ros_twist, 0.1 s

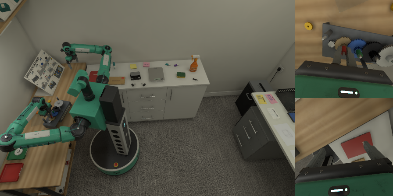R 457 -463 214, 1 0 -100, -8 -100 0, 110. L 447 95 110, 1 0 -100, 1 -100 0, 14. Base. Camera -552 720 1406, 13 -60 -79, -98 -20 0

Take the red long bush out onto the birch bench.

right_twist: {linear: {x: 0.000, y: 0.000, z: 0.000}, angular: {x: 0.00, y: 0.00, z: 0.00}}
right_gripper: {position: 0.110}
left_twist: {linear: {x: -0.001, y: -0.001, z: 0.037}, angular: {x: 0.00, y: 0.00, z: 0.00}}
left_gripper: {position: 0.000}
cmd_vel: {linear: {x: 0.000, y: 0.000}, angular: {z: 0.00}}
